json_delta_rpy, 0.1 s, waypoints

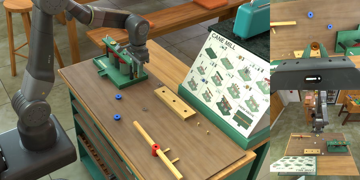R 527 -37 219, 0 0 -100, 0 100 0, 30. Base. Camera -90 -961 1019, 43 65 -63, 84 -54 1

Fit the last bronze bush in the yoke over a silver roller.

{"arm": {"position": {"x": 34.9, "y": 99.0, "z": 10.3}, "rotation": {"roll": 0.2, "pitch": -0.2, "yaw": -0.2}, "grip": 0.00}, "base": {"forward": 0.4, "left": -0.6, "turn_left": 0.1}}
